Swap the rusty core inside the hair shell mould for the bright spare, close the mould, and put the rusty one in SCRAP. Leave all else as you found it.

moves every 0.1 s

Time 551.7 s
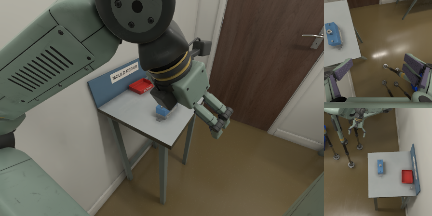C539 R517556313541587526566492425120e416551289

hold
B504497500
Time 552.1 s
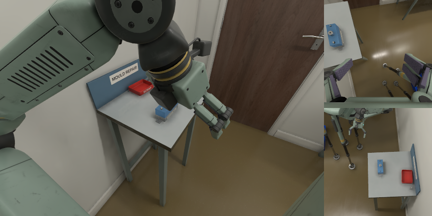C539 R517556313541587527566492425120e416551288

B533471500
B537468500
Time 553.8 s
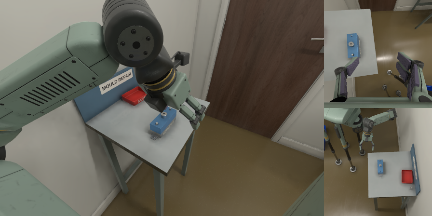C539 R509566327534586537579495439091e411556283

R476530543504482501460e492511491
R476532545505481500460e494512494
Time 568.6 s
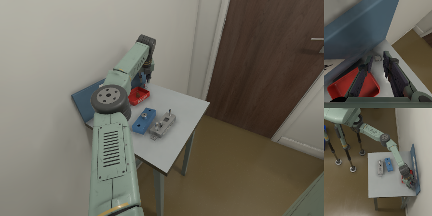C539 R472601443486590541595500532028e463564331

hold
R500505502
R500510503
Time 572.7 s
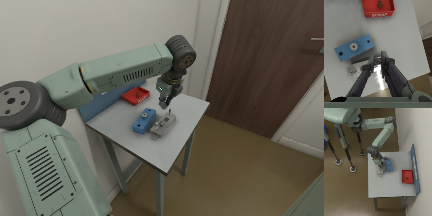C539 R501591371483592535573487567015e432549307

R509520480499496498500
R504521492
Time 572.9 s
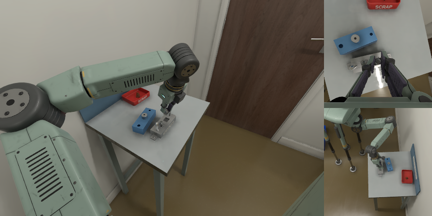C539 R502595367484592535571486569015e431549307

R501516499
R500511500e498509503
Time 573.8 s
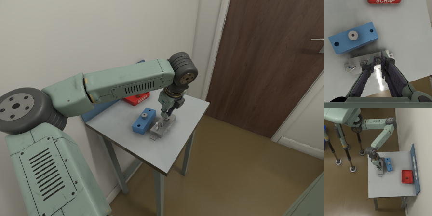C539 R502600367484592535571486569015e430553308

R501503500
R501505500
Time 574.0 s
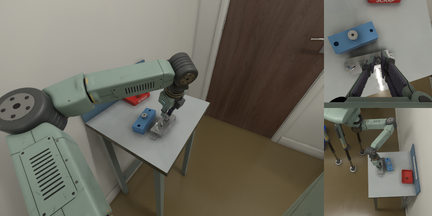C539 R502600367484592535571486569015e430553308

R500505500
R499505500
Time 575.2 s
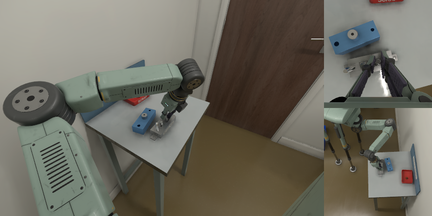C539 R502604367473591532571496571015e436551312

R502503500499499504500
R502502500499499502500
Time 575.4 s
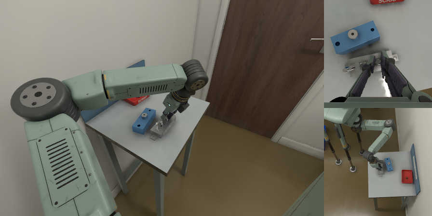C539 R503605367470590531570500571015e438550313

hold
R500501500
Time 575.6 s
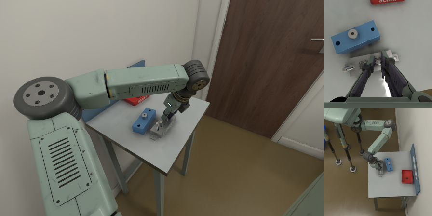C539 R503605367469590530570501571015e439550314

hold
hold
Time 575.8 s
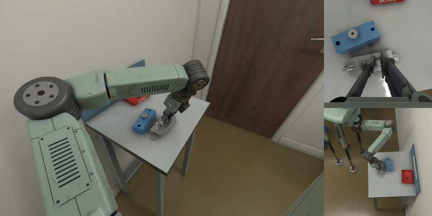C539 R503605367469590530570500571015e439550314

R500501500500500500510
R500500500500500500507
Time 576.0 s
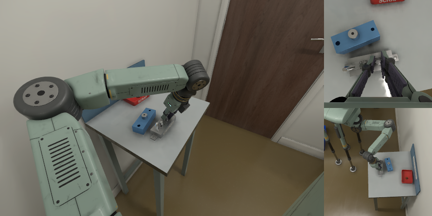C539 R503605367469590530570501571015e439550314

R500499500
R500497500
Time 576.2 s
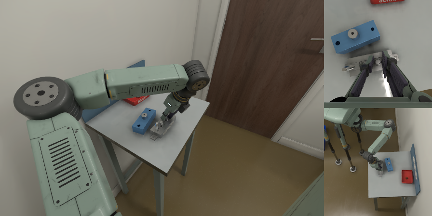C539 R503605367469590530570501571022e439550314

R500493500
R500487501
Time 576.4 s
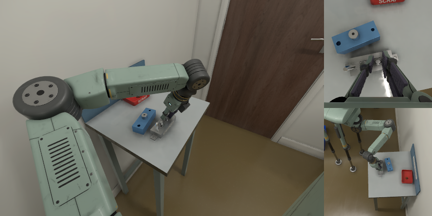C539 R503604367469590530570500571022e439549313

R500477501
R499471500500501500516
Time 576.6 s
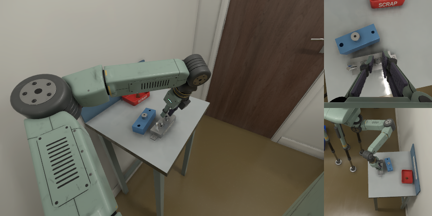C539 R503599367469590530570501571022e439547313

R492474498502505501500
R483483496503510502500
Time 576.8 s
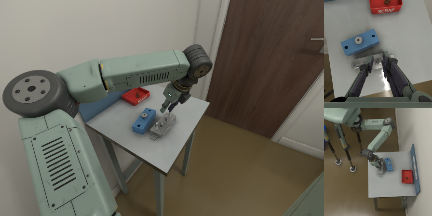C539 R502593367469590532572500569027e438545311

R474491494504514503500
R469496494505516503500
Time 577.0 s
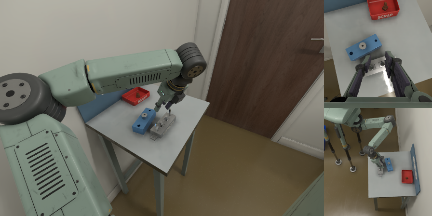C539 R496591366471588538579500562038e432545305

R467500493505516503500
R468502493504516503500e465518467
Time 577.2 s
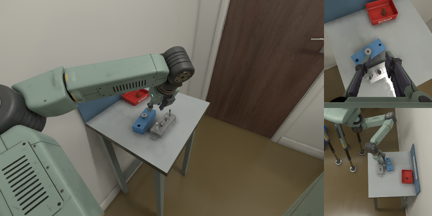C539 R490591364474586544585499552038e424547298

R475504494503513503500
R483506497502509502500
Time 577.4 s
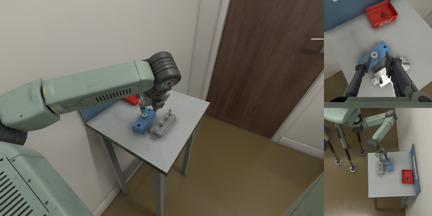C539 R484591363477584549590500543038e418550292

R491506499502506501500
R496506499
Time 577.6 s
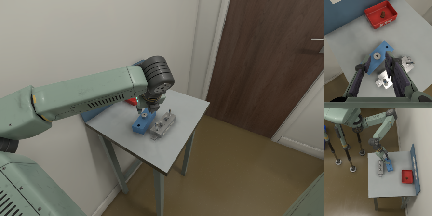C539 R481592363479583551592500538038e415553289

R499504499500501500500
hold
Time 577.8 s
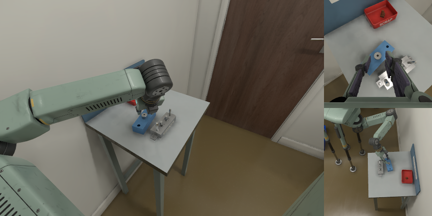C539 R481593363479583552593500538038e415553288

hold
R499505503
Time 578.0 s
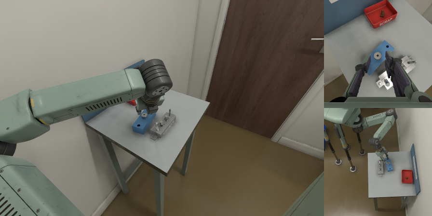C539 R481594363479583552593500537038e415553288

R497511507
R496516509
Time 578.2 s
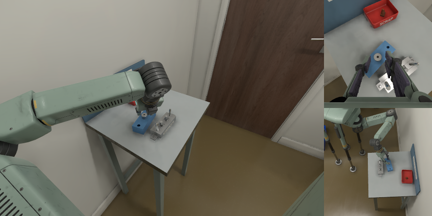C539 R480596364479583551593500538038e415554289

R496516509
R497512507
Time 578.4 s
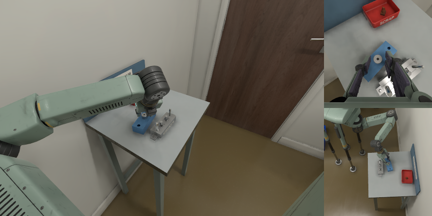C539 R480600366479583551593500538038e414556290

R498508505
R499504503
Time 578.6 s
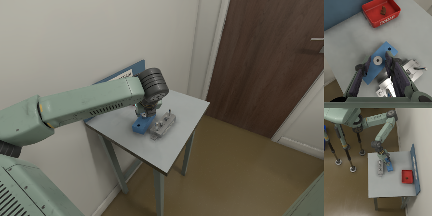C539 R479601367479583551593500538038e414557290

R499503501
hold
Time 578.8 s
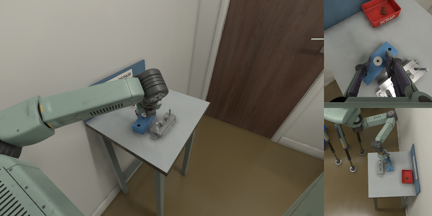C539 R479602367479583551593500538038e414557290

R500500500
R500500500500500500462
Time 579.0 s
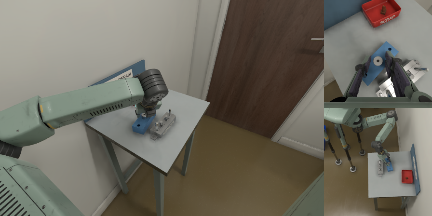C539 R479602367479583551593500538038e414557290

R500500500
R500500500
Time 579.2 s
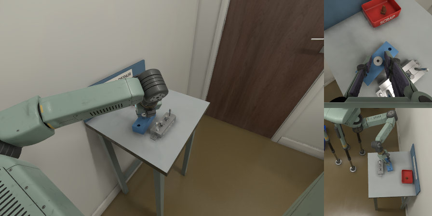C539 R479602367479583551593500538029e414557290

hold
hold
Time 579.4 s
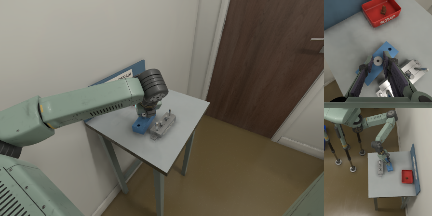C539 R479602367479583551593500538026e414557290

hold
hold
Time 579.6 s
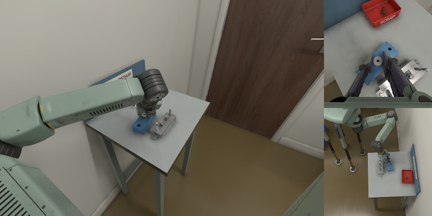C539 R479602367479583551593500538025e414557290

hold
R500494500
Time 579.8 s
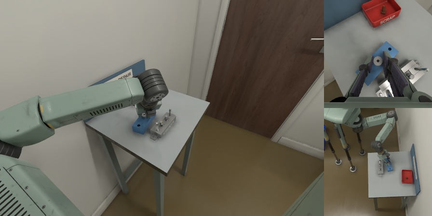C539 R479602367479583551593500538025e414557290

R500487500
R500474500501502500500
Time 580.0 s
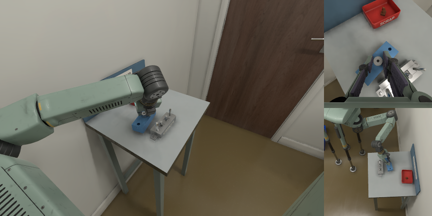C539 R479599367479584551593500537025e414556290

R502463499501505500500
R509458498500507500500
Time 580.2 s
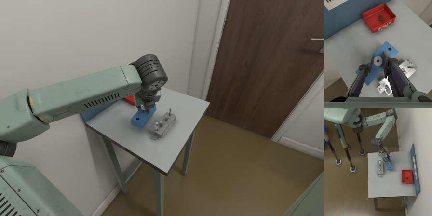C539 R480590367482583552594500533025e415554288

R518461496500507501500
R533473492501507501500
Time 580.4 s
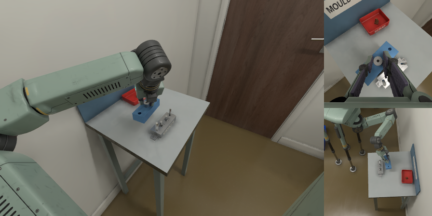C539 R484583366484583553596500528025e416550289

R543487489501507500500
R539498489500506500500
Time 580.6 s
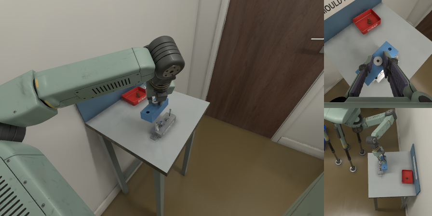C539 R494582364487583554597500523025e420547292

R529501492500505500500
R517504495
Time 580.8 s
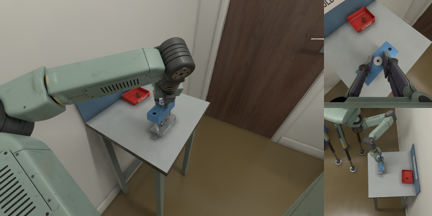C539 R499582362488583554598500520025e423546295

R508504498500502499500
R503502499
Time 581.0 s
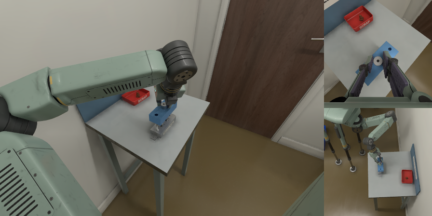C539 R500583362490583554598500519025e424546296

hold
hold
hold
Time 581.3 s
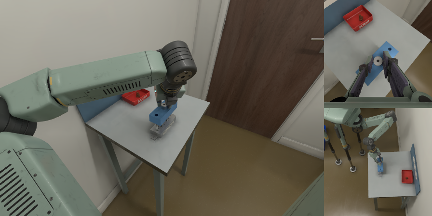C539 R500583362490584554598500519025e423546296

R500501500e500503502
R500503500e500505503
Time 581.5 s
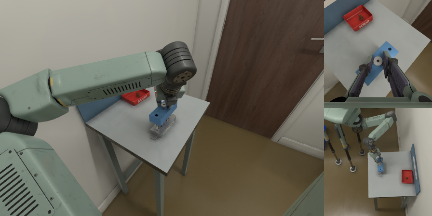C539 R500584362490584554598500519025e423547297

R500505499
R500505499
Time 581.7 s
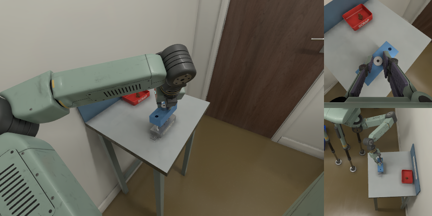C539 R500586362490584554598500519025e423548297

R500507499
R500510499
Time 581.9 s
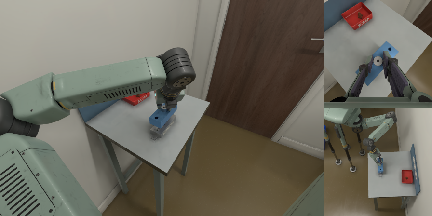C539 R500588362490584554598500519025e423549297

R500513499
R499514500
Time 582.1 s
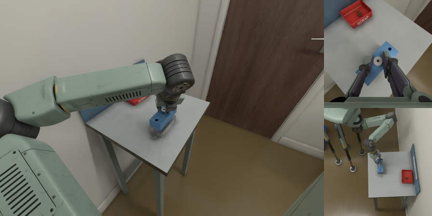C539 R500591362490583554598500519025e422550297

R500512500
R500510499
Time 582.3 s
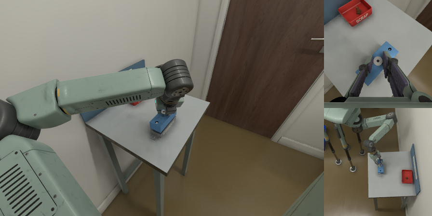C539 R500594362490584554598499519025e422551298

R500507499500500501500
R500505499
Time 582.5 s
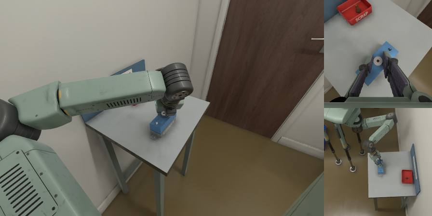C539 R500595362489584554598500519025e422552298

hold
hold
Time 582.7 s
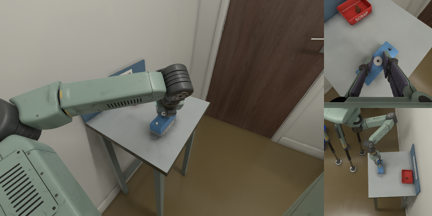C539 R500596362489583554598500519025e422552298

R500501500500500500534
hold
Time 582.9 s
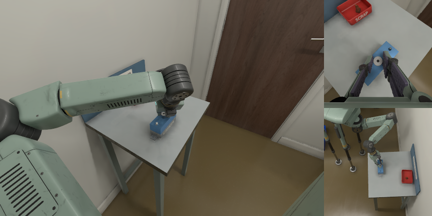C539 R500596362489583554598500519027e422552298

R500500500
R500498500500500500540
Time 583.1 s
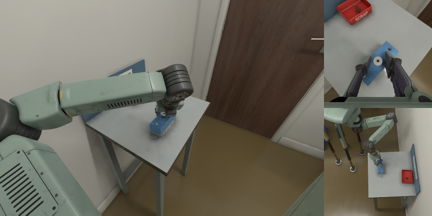C539 R500596362489583554598500519042e422552298

R500494498500500500540
R500488496500500500534
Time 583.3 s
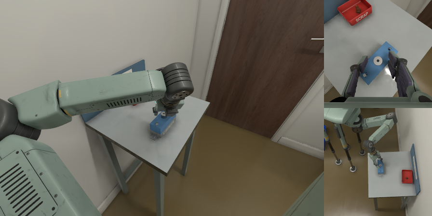C539 R500594361489583554598500519059e422551298

R502479491
R503471485
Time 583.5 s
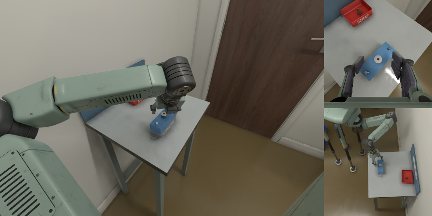C539 R501589359489583554598500519077e422549297

R505465477
R506464472
